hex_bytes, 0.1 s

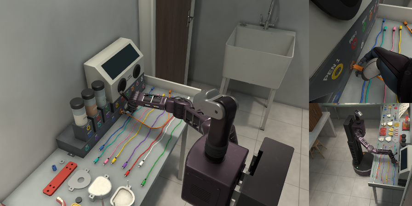R -175 972 1148, -62 78 -4, 37 34 87, 8, tips 9 26 103, 13 56 106, 6 38 53, -8 36 47, -18 35 43. Base. Camera 1012, 0 62 79, 100 0 0

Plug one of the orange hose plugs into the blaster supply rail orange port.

7CD80E7E57EE80D81DE3A8137F78068008008008007F38218007ED8148007FA80D7FF8007FC
